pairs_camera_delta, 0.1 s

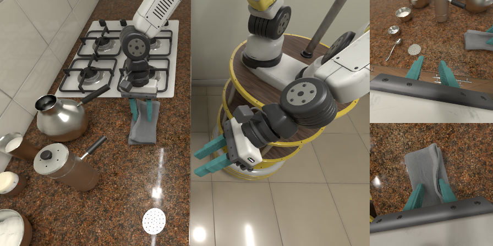R -154 -23 672, -7 75 66, -100 -5 -4, 40. L 39 100 462, -70 51 50, 3 -68 73, 40. Camera 881, -2 -54 -84

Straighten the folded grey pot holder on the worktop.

R: position x=+0 y=+0 z=+0 rotation rx=-0.1 ry=-0.1 rz=+0.0 | L: position x=+0 y=+0 z=+0
